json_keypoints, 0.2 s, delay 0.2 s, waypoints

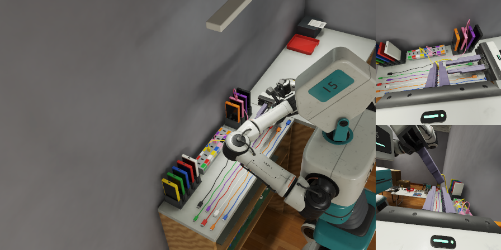R 427 -117 183, 0 100 0, 100 0 0, 19. L 429 -79 214, 64 -2 -77, -3 -100 0, 6. Base. Camera -139 1036 1544, 44 -53 -72, -83 -55 -11
{"right": {"points": [427.2, -237.4, 182.7, 408.1, -117.4, 183.3, 446.9, -117.5, 183.2]}, "left": {"points": [352.0, -76.7, 305.4, 428.8, -91.7, 213.5, 429.6, -65.9, 213.6]}, "base": [0.0, 0.0, 0.000]}

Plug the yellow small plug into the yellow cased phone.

{"right": {"points": [426.5, -237.4, 183.6, 408.1, -117.2, 183.4, 447.0, -117.6, 183.3]}, "left": {"points": [351.2, -77.4, 305.9, 428.0, -88.9, 213.9, 428.4, -68.9, 213.9]}}
